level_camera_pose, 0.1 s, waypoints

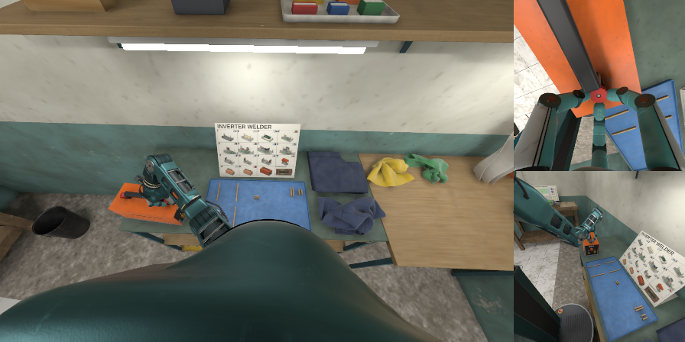R -381 698 289, 0 100 0, 85 0 52, 19, tips 0 -23 152, 18 10 151, -8 5 147. Base. Camera 844, 0 84 54, 100 0 0
R405674322500600500585500552019t500500500i500500500m500500500 B500500500

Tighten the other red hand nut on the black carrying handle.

R405674322500600500592500538018t500501500i501500500m498502501
